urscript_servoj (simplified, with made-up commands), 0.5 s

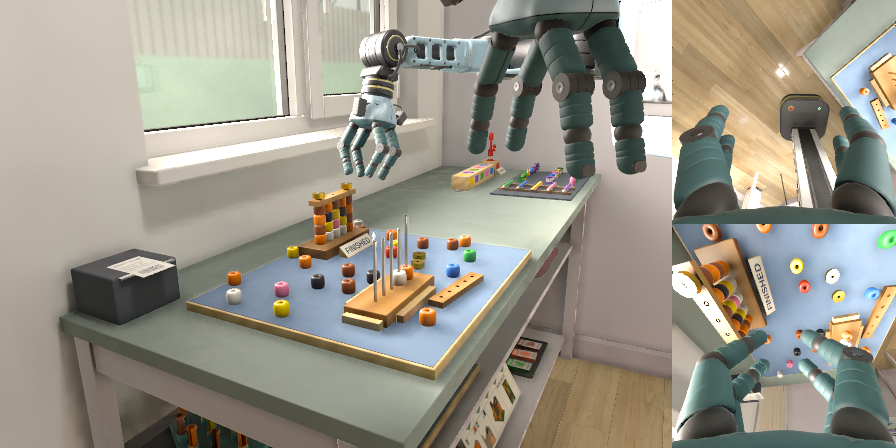R joints 99 95 -97 118 -87 77 80, 417 -387 185, 22 15 -96, -54 84 0, 34, tips 19 -25 131, 19 25 131, -19 25 131, -19 -25 131. L joints 113 49 -96 105 -72 97 -33, 446 184 289, 0 0 -100, 0 -100 0, 112, tips 19 66 131, 19 -66 131, -19 -66 131, -19 66 131. Torso joints 638. Base. Camera 684 526 337, -21 -94 -26, -97 23 -4
right: servoj([1.7300, 1.6559, -1.6845, 2.0569, -1.5123, 1.3504, 1.3923])
right: rq_move(177)
right: set_thumb([0.019, -0.025, 0.131])
right: set_index([0.019, 0.025, 0.131])
right: set_middle([-0.019, 0.025, 0.131])
right: set_ring([-0.019, -0.025, 0.131])
left: servoj([1.9746, 0.8468, -1.6715, 1.8352, -1.2588, 1.6956, -0.5759])
left: rq_move(0)
left: set_thumb([0.019, 0.066, 0.131])
left: set_index([0.019, -0.066, 0.131])
left: set_middle([-0.019, -0.066, 0.131])
left: set_ring([-0.019, 0.066, 0.131])
set_torso([0.638])
set_base([0.000, 0.000, 0.0000])

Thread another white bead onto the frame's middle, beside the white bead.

right: servoj([1.8424, 1.8819, -1.7942, 1.7903, -1.4248, 1.2509, 1.0178])
right: set_thumb([0.019, -0.026, 0.131])
left: servoj([1.9739, 0.8457, -1.6724, 1.8345, -1.2604, 1.6951, -0.5761])
